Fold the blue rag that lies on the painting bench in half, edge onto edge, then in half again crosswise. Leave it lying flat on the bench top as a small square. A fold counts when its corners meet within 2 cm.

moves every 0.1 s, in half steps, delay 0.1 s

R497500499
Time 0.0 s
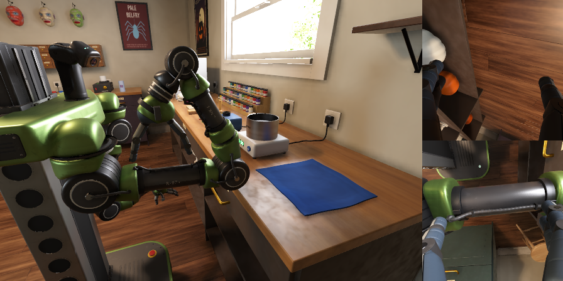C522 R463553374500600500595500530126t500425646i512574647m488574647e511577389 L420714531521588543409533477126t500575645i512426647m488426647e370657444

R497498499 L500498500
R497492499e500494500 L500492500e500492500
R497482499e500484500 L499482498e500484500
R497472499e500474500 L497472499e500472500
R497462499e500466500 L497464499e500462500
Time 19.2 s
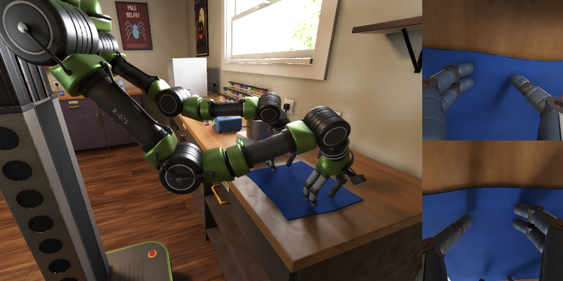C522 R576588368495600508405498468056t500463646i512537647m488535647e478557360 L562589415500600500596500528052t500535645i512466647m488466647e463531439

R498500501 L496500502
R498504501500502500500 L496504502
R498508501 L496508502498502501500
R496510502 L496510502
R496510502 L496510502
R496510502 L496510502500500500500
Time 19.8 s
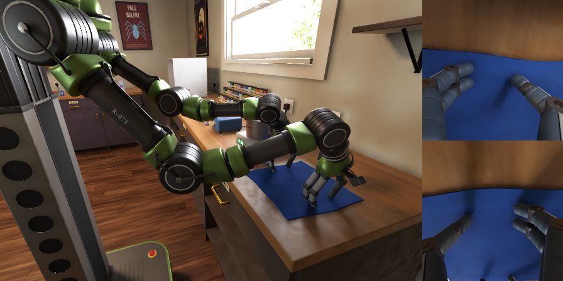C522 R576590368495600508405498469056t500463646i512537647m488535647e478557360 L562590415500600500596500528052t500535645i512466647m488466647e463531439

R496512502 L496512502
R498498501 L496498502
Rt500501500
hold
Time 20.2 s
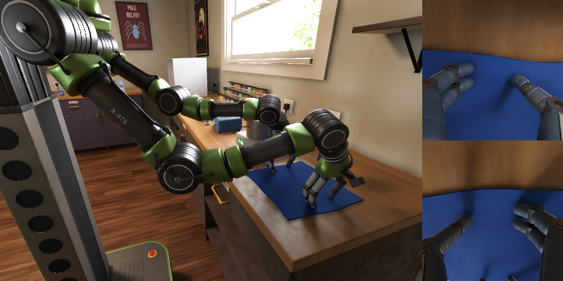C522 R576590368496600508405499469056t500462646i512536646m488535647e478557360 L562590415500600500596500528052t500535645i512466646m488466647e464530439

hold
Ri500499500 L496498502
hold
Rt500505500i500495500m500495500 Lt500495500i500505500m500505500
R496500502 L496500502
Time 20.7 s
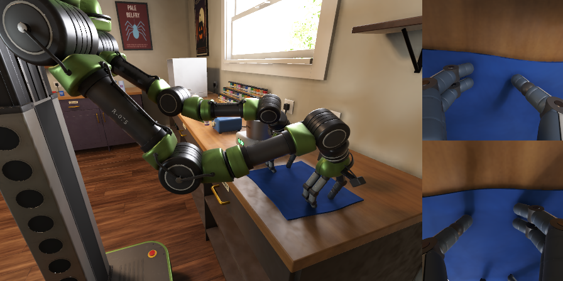C522 R576590368495600508405498469056t500463645i512537646m488535647e478557360 L562590415500600500596500528052t500535645i512466646m488466647e464531439

R496502502t500505500i500495500m500495500 L496502502t500495500m500505500
Rt500505500i500495500m500495500 Lt500495500i500505500m500505500
Rt500505500i500495500m500495500 L496504502t500495500i500505500m500505500
R498504501t500505500i500495500m500495500 Lt500495500i500505500m500506500
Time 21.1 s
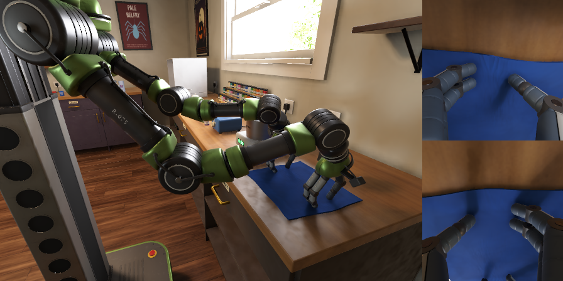C522 R576590368495600508405498469047t500468646i512533647m488530647e478557360 L562590415500600500596500528043t500530645i512470647m488470647e464531439

Rt500505500i500495500m500495500 Lt500495500i500505500m500506500
Rt500505500i500495500m500495500 Lt500495500i500505500m500506500
Rt500505500i500495500m500495500 Lt500495500i500505500m500506500
Rt500505500i500495500m500495500 Lt500495500i500505500m500506500
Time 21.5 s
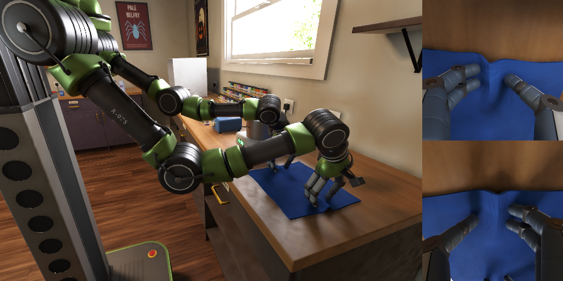C522 R576590368496600508405498469037t500473646i512529647m488524647e478557360 L562590415500600500596500528032t500525646i512475646m488476647e464531439

Rt500505500i500495500m500495500 Lt500495500i500505500m500506500
Rt500505500i500495500m500495500 L496504502t500495500i500505500m500506500
Rt500505500i500495500m500495500 Lt500495500i500505500m500506500
Rt500505500i500495500m500495500 Lt500495500i500504500m500506500
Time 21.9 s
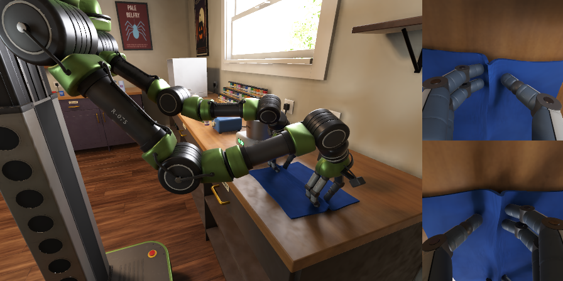C522 R576590368496600508405498469027t500478646i512525646m488519647e478557360 L562590415500600500596500528021t500520646i512480646m488482647e464531439

Rt500505500i500495500m500495500 Lt500495500i500504500m500506500
Rt500505500i500495500m500495500 Lt500495500i500504500m500506500
Rt500505500i500495500m500494500 L497506503t500495500i500504500m500506499
Rt500505500m500494500 Lt500495500i500504500m500506499
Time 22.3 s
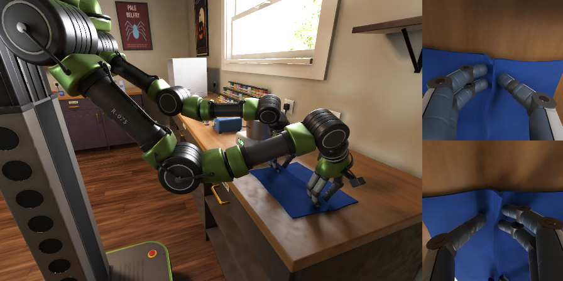C522 R576590368496600508405498469016t500483646i512520646m488514647e478557360 L562590414500600500596500528011t500514646i512485646m488487647e464531439

Rt500505500i500496500m500494500 L497504503t500494500i500504501m500506500
Rt500506500i500495500m500494499 Lt500494500i500505500
Rm500493499 Lt500499499i500506499m500506499
Rt500501499i500495500m500492499 Li500507499m500503499
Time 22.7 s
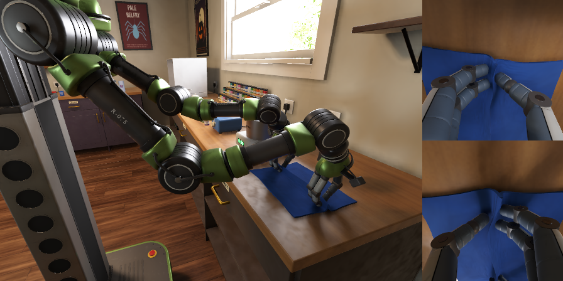C522 R576590368496600508405498469009t500487646i512517647m488510648e478557360 L562590414500600500596500528004t500511647i512487647m488491648e464531439

Ri500495500 Li500507499
Ri500494500m500497498
Ri500494499 Lt500497499i500502499m500503499
Ri500494499 Lt500491496i500506497m500507497
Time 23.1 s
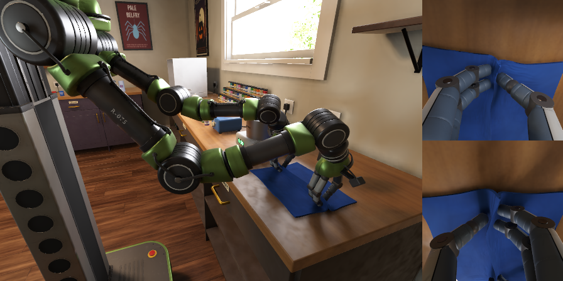C522 R576590367496600508405498469008t500485646i512514647m488508648e478557360 L562590414500600500596500528004t500513646i512491647m488492647e464530439

Ri500494500 Lt500486494i500510495m500511495
Rt500506498i500496499m500494498 Lt500484492i500513494m500513494
Rt500511495i500492496m500489495 Li500512495
R498504501t500517492i500488494m500485493 Lt500485493
hold
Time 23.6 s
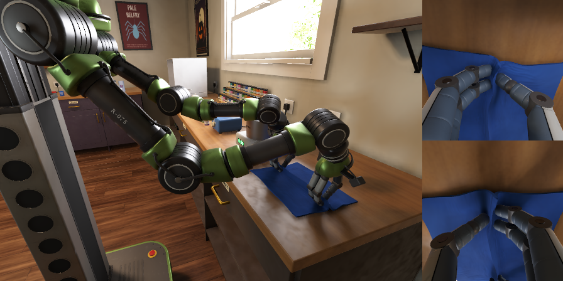C522 R576590368495600508405498469003t500488645i512510646m488507647e478557360 L562590415500600500596500528001t500511645i512492646m488493646e464530439

Rm500487494
R499500503t500513494
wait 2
R498486501 L496488502
R498468501499500498500 L496472502
R498448501 L496450502501500497500
R498432501500500496500 L496432502
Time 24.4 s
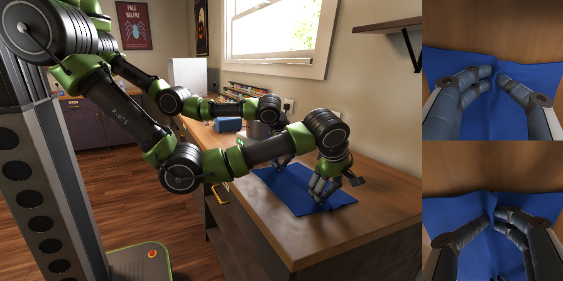C522 R576589368495600508405498469001t500489644i512509645m488507647e478557360 L562590415500600500596500528001t500511645i512492646m488493646e463531439

R496420502 L494420502502500495500
R496414502500500496500 L494414502
R496410502500500496500 L496410502
R498410501 L496410502501500497500
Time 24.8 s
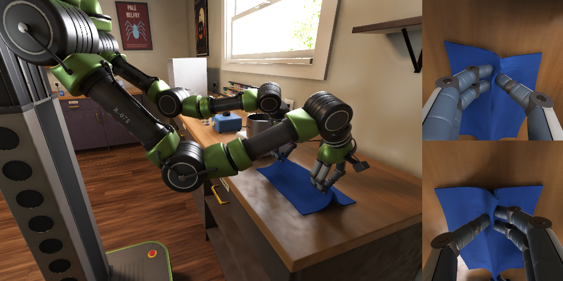C522 R576578368497600508405500469001t500489644i512509645m488507647e480556360 L562579415502600501596498528001t500511645i512492646m488493646e463532439

R498412501500498496500 L496414502500500496500
R496420500 L496420502
R496430500501500497500 L496430502500500496500
R496444502501500497500 L496444502501500497500
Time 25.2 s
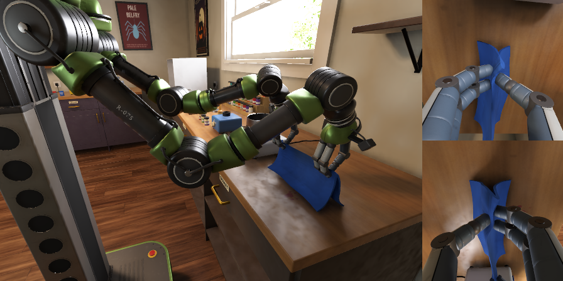C522 R576565368500600508405502468001t500489644i512509645m488507647e484552360 L562566415504600501596496528001t500511645i512492646m488493646e463530439

R498464501 L496464502
hold
hold
hold
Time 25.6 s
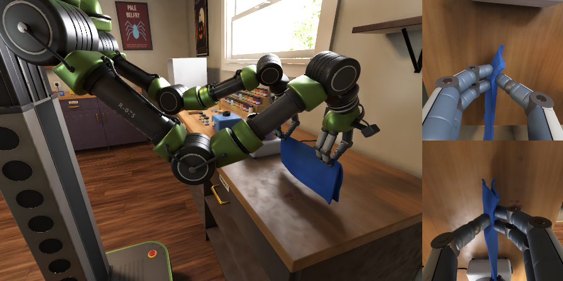C522 R576558368501600509405503468001t500489644i512508645m488507647e486550359 L562559415505600501596495528001t500511645i512492646m488493646e464529438

hold
R494498501 L494498502
R484502498501500493500 L484504498503498492500
R469510494504500485500 L472510495504498485500
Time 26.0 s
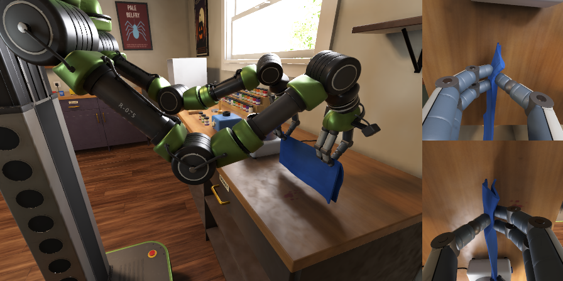C522 R576558368501600509405503468001t500489644i512508645m488507647e486550359 L562559414505600501596495528001t500511645i512492646m488493646e464529438

R454520489508500477500 L454520489508498477500
R444528485509500475500 L444526485508500473500
R434536483509500475500 L434536483508500473500
R431544482507502475500 L431544482509500475500
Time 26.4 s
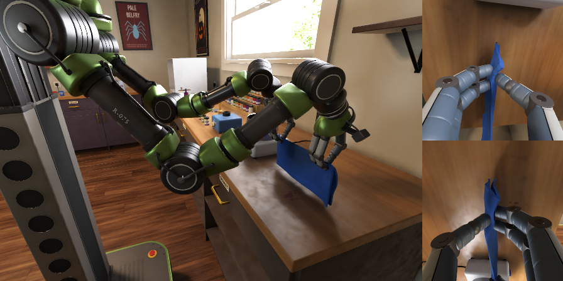C522 R571561366510599512406513468001t500489644i512508645m488506647e478557358 L557561413514599504595485528001t500511645i512492646m488493646e457538437

R431550482506500478500 L432550484508500477500
R434554483507500480500 L434554483507500480500
R436558482505500482500 L436558484504500483500
R436560484504500485500 L436562484503500486500
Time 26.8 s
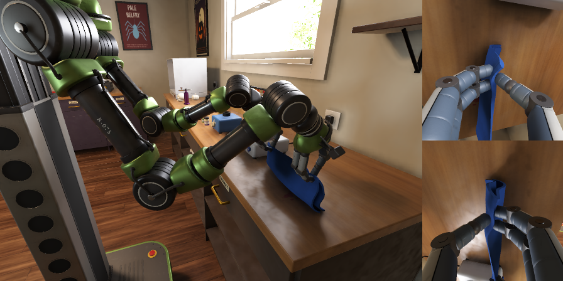C522 R561568363522596515408526469001t500489645i512508645m488506646e461567357 L548568410527596508592472527001t500511645i512492646m488493646e444551438

R439562485503500488500 L439562485503500488500
R442562486504500489500i500492497 L442564486504500489500
R444558487503500492500 L444558487503500492500
R448552485 L447552488502500495500
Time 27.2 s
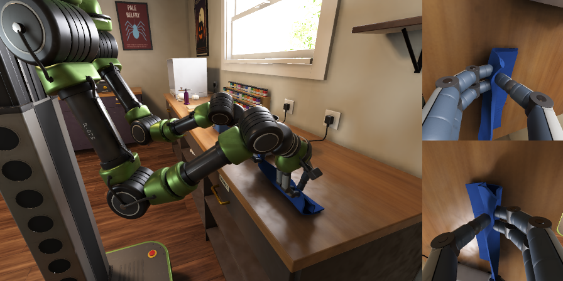C522 R552578361529594518411533470001t500489645i512508645m488506646e446573358 L539578408534594510590465527001t500511645i512492646m488494646e433560439

R453540487 L454542489
R461530491 L461532491
R473518494 L473520494
hold
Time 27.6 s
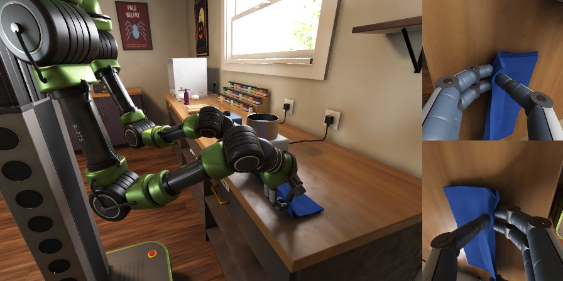C522 R545585359531593518411535470001t500489645i512508645m488506646e435575359 L532585406536593511589463526001t500511645i512492646m488494646e426564441

hold
hold
hold
hold
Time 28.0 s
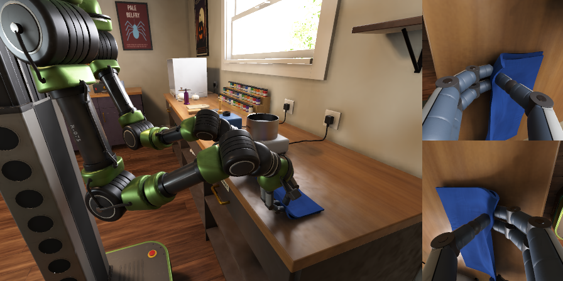C522 R544586358531593518411535470001t500489645i512508645m488506646e433575359 L530587405536593511589463526001t500511645i512492646m488494646e425565441

hold
R498498501499500498500t500512495i500494498m500489496 Lt500487494i500509496m500510496
Rt500501498i500503500m500501498 Lt500498498i500499499m500499499
Rt500489500i500514501m500515500 Lt500511500i500486500m500485500
Rt500484501i500518501m500520500 Lt500517500i500481500m500480500
Rt500483501i500516501m500520500 Lt500517501i500482501m500480501
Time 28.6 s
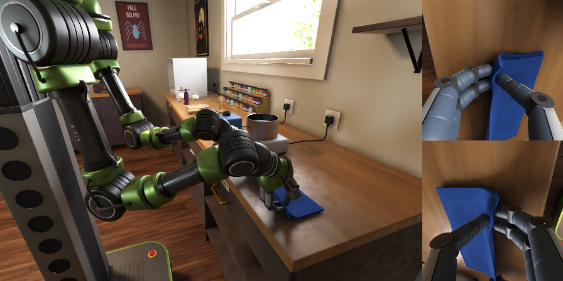C522 R544586358531593518411536470006t500487644i512512645m488509646e433576359 L530587405536593511589463526005t500513644i512489646m488490646e425565441

Rt500491501i500509501m500511501 Lt500510501i500490501m500489501
Rm500504500 Lt500503500m500496500
Li500499500
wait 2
R496496502 L498494501
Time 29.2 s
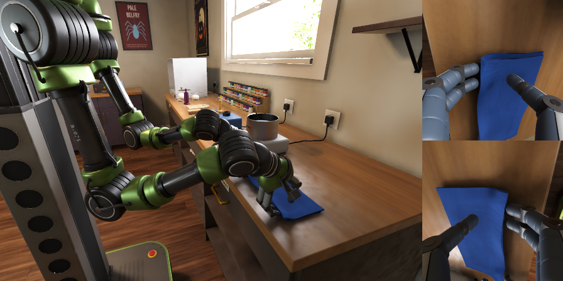C522 R544586358532593518411536470038t500472646i512527647m488527646e433576359 L530587405536593511589463526038t500528645i512473647m488473646e425565441

R496484502e502484499 L498484501e502484499
R496466502e502466499 L498466501e500466500
R498446501e504450498 L498446501e502450499
R498430501e506442499 L496432502e504442498
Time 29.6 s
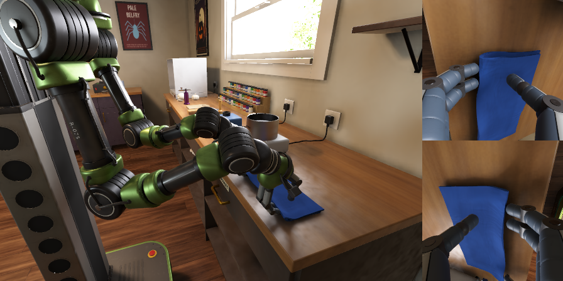C522 R544584358531593518411536470038t500472646i512527647m488527646e433574359 L530584405536593511589463526038t500528645i512473647m488473646e425563441

R498430501e506440499 L496430502e504440498
R498432501e506440499 L498432501e502440499
R498438501e502440499 L498438501e502440499
R498442501e500440500 L498442501e500440500
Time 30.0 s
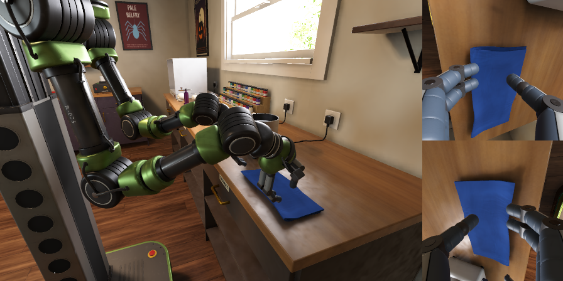C522 R544573358532593518412536470038t500472646i512527647m488527646e433565359 L530574405536593511589463526038t500528645i512473647m488473646e425554441

R496452502e496442502 L496454502e498442501
R496470502 L496470502
hold
hold
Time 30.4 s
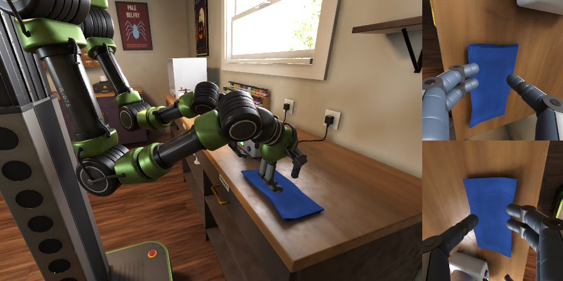C522 R544567358531593518411536470038t500472646i512527647m488527646e433556359 L530567405536593511589463526038t500528645i512473647m488473646e425546441

hold
hold
R499496507497492499500t500492500i500508500m500509500 L494492507
R501496513495484498500t500489500i500511500m500511500 L488490514498500501500
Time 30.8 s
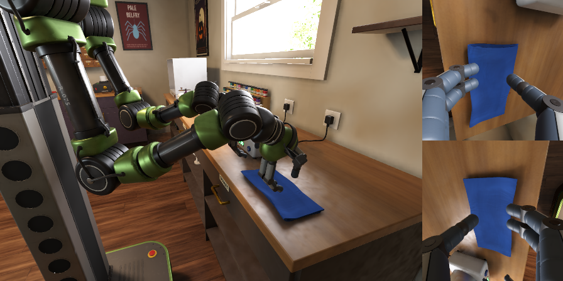C522 R544567358531593518411536470038t500472646i512527647m488527646e433556359 L530567405536593511589463526038t500528645i512473647m488473646e425545441

R502496521490472498500m500510500 L482486523499500503500
R505498526488464498500 L477482527498500505500
R506498530486456497500 L474478531498500505500
R508498534484452498500 L471476534499500507500
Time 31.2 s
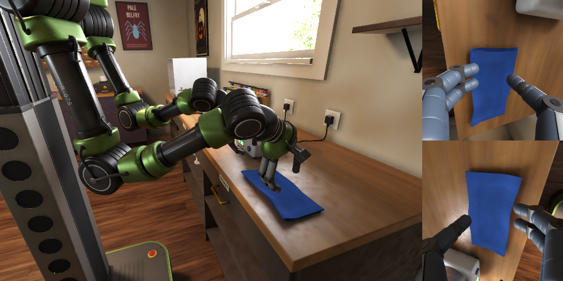C522 R544566361530594518417535456059t500461646i512537647m488537646e435555359 L528565408534593510589464527038t500528645i512473647m488473646e424546443

R508498534483450496500 L472476536499500507500
R507498536483450496500 L470476537499500507500
R507498536483450496500 L470476537497500508500
R507498536483448496500 L468476538
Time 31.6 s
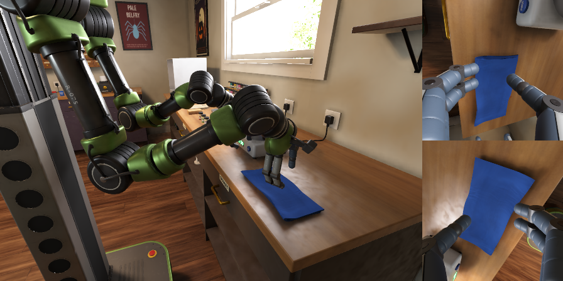C522 R546567366527595517432531433059t500461646i512538647m488538646e440554358 L524562413531595509591468527038t500528645i512473647m488473646e422547445

R507498536483448496500 L470474537499500507500
R508498534483448496500 L470474537499500507500
R508498534483450496500 L469476535499500507500
R507498536484450498500 L468476538497500508500
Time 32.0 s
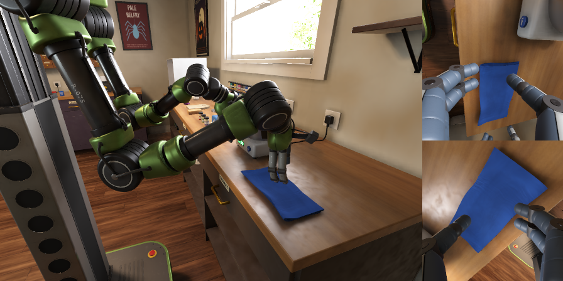C522 R547567371524596515453525415059t500461646i512538647m488538646e446553358 L519558419527596508592471527038t500528645i512473647m488473646e421548448

R507498536484450498500 L468476538497500508500
R507498536484448498500 L468474538499500507500
R507498536483448496500 L470476537499500507500
R507498536483448496500 L470476537499500507500
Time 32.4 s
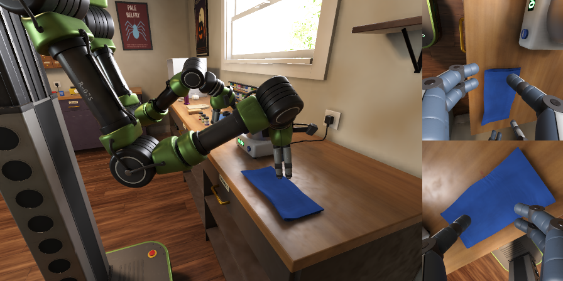C522 R549567377521597512478517404059t500461646i512538647m488538646e453551359 L515554424524597507593475527038t500528645i512473647m488473646e419549450

R507498536483448496500 L470476537497500508500
R507498536483450496500 L469476535
R506498534484452498500 L471476534499500507500
R505498531486456497500 L472478532499500507500
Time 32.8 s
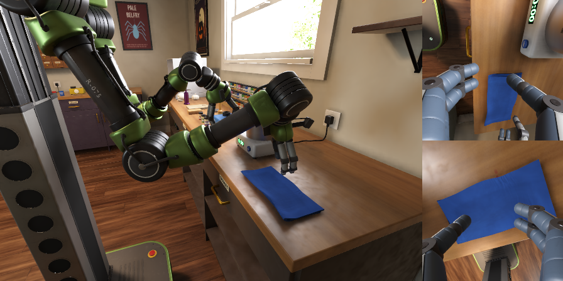C522 R550567382521597509505508400059t500461646i512538647m488538646e459548361 L510551430520598506594479528038t500528645i512473647m488473646e419550452

R505498526488462498500 L477482527
R502498521490470498500 L481484521
L487490514499500503500
R499498509496490500500
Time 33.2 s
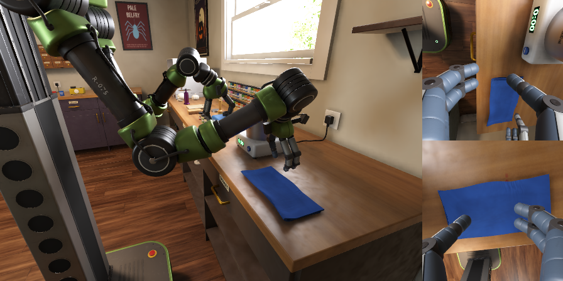C522 R551567386520598507525501403059t500461646i512538647m488538646e464546362 L507548434518598505594482528038t500528645i512473647m488473646e418550453

hold
hold
R498498501
hold
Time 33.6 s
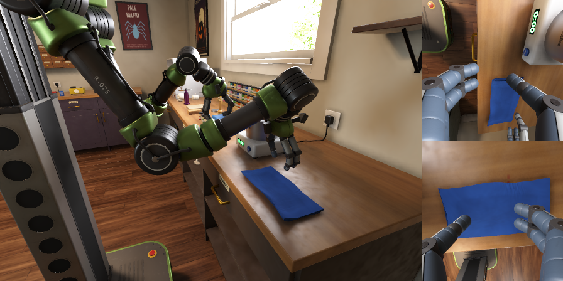C522 R551567386520598506528500404059t500461646i512538647m488538646e465546363 L507548434517598505594482528038t500528645i512473647m488473646e418550453

R498498501
R503506503498500505500
R511516504496500511500
R518528507495500518500
R524538509494500522500
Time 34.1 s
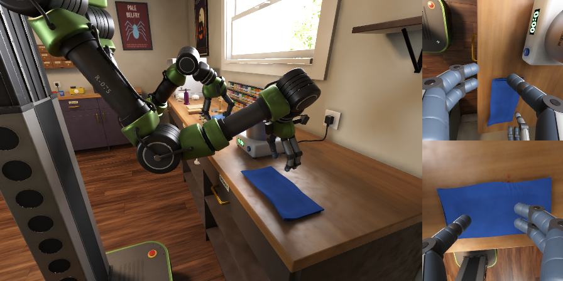C522 R552569386517599505528500404059t500461646i512538647m488538646e466545363 L507548434517598505594482528038t500528645i512473647m488473646e418550453

R524548511492500523500
R524554509492500523500
R517558508495500518500
R511560506497500512500
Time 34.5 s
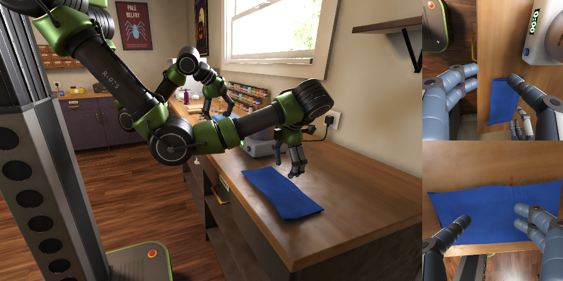C522 R556576388504600501528500404059t500461646i512538647m488538646e473541365 L507548434517598505594482528038t500528645i512473647m488473646e418550453

R503558503
R501554502
R498546501
R498538501
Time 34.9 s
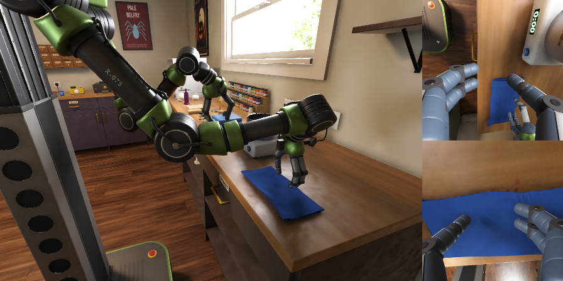C522 R557585388500600500528500404059t500461646i512538647m488538646e476539365 L507548434517598505594482528038t500528645i512473647m488473646e418550453

hold
R498512501
hold
hold
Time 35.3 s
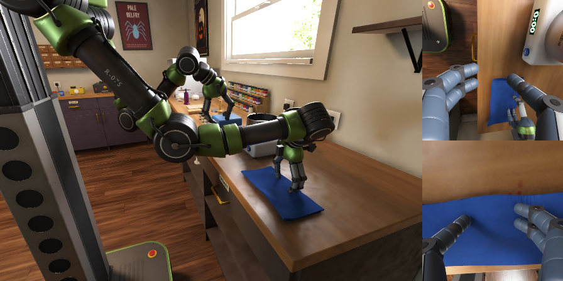C522 R557589388500600500528500404059t500461645i512538647m488538646e476539365 L507548434517598505594482528038t500528645i512473647m488473646e418550453

hold
Rt500505500i500495500m500495500
hold
R496502502
Rt500505500i500495500m500495500
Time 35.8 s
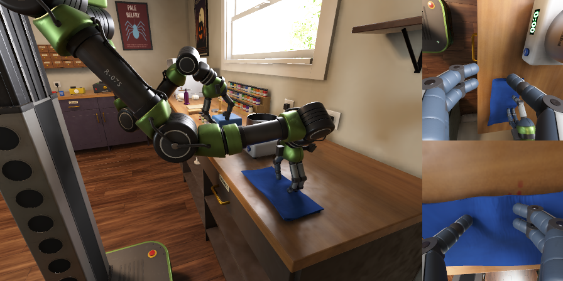C522 R557589388500600500528500404054t500464646i512535647m488535646e476539365 L507548434517598505594482528038t500528645i512473647m488473646e418550453

Rt500505500i500495500m500495500
R496504502t500505500i500495500m500495500
Rt500505500i500495500m500495500
Rt500505500i500495500m500495500
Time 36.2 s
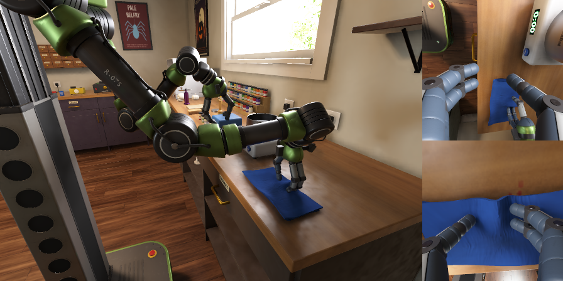C522 R557589388500600500528500404046t500468646i512531647m488532647e476539365 L507548434517598505594482528038t500528645i512473647m488473646e418550453

R498502501t500505500i500495500m500495500
Rt500505500i500495500m500495500
Rt500505500i500495500m500495500
Rt500505500i500495500m500495500
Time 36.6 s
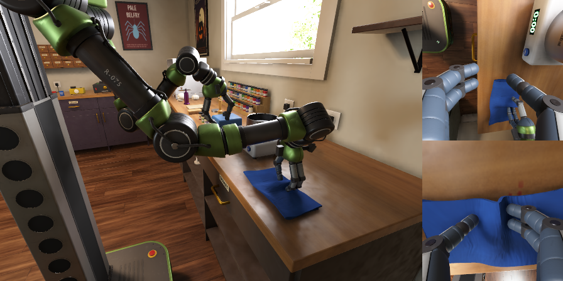C522 R557589388500600500528500404038t500472646i512527647m488528647e476539365 L507548434517598505594482528038t500528645i512473647m488473646e418550453

R496504500t500505500i500495500m500495500
Rt500506500i500495500m500495500
Rt500506500i500495500m500495500
Rt500506500i500495500m500495500
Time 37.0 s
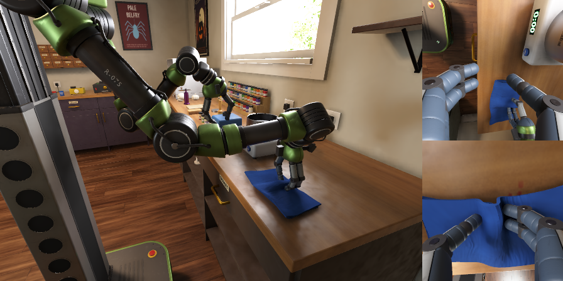C522 R557589388500600500528500404028t500478646i512522647m488524647e476539365 L507548434517598505594482528038t500528645i512473647m488473646e418550453

Rt500506500i500495500m500495500
Rt500506500i500495500m500495500
Rt500506500i500495500m500495500
Rt500502499i500494500m500495500
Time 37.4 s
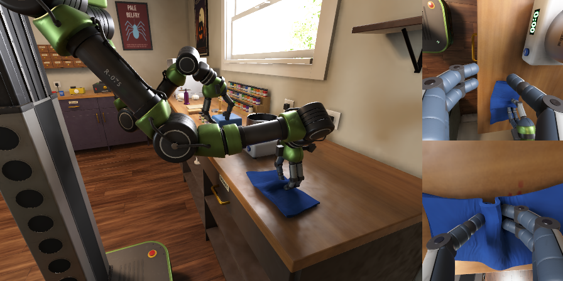C522 R557589388500600500528500404020t500482646i512518647m488520647e476539365 L507548434517598505594482528038t500528645i512473647m488473646e418550453

Ri500494500m500494500
R498504501i500493499m500494500
Ri500498499m500494499
Rt500501499m500493499
R496502502m500493499
Rt500501500
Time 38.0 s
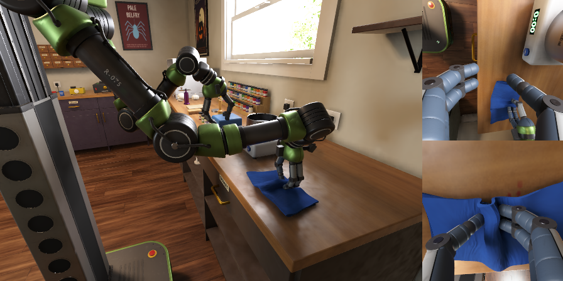C522 R558589388500600500528500404017t500481646i512516647m488515647e476539365 L507548434517598505594482528038t500528645i512473647m488473646e419550453

R496502502t500501500m500496499
Rt500504499i500497499
Rt500507497i500494498m500494497
Rt500510497i500492498m500492497
R496504502t500509497
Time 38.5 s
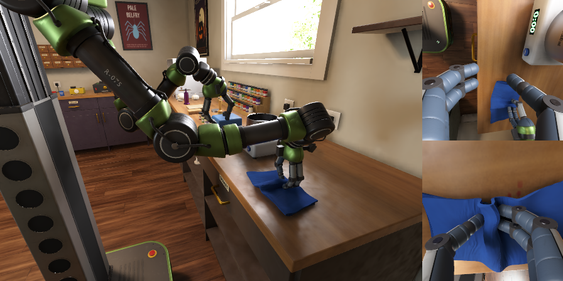C522 R557589388500600500528500404014t500482645i512515646m488512647e476539365 L507548434517598505594482528038t500528645i512473647m488473646e419550453

hold
hold
R497486503500504500500
R495472504500506500500
R496452506500510500500
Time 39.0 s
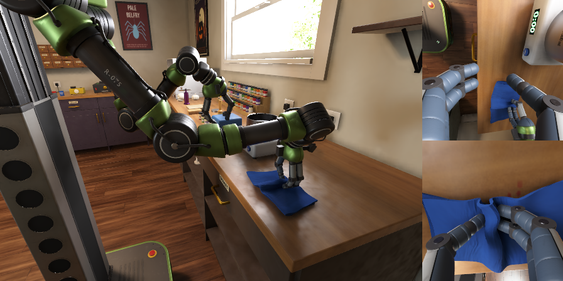C522 R557589388500600500527500404012t500484645i512514646m488511646e476539365 L507548434517598505594482528038t500528645i512473647m488473646e418550453

R495436509500510500500
R495424513500510500500
R493418520i500495498
R491418530
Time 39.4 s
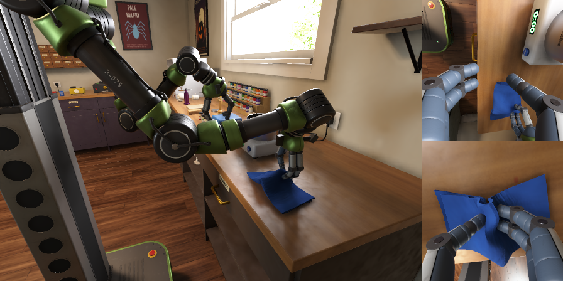C522 R557580389500600500522500402011t500484645i512513646m488511646e475539365 L507548434517598505594482528038t500528645i512473647m488473646e418550453

R490422542
R487426551
R485432556
R484440559501500502500
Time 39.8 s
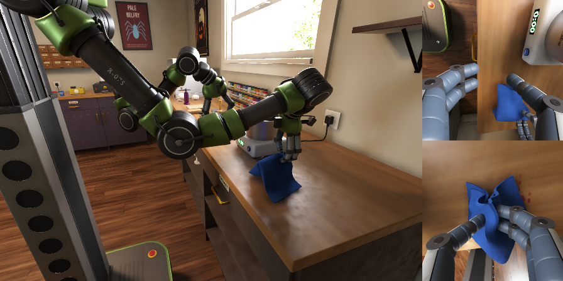C522 R556568395500600500521500402010t500484645i512512646m488511646e477538368 L507548434517598505594482528038t500528645i512473647m488473646e418550453

R483448557505500502500
R485460552510500502500
R488470542512500503500
R492480527
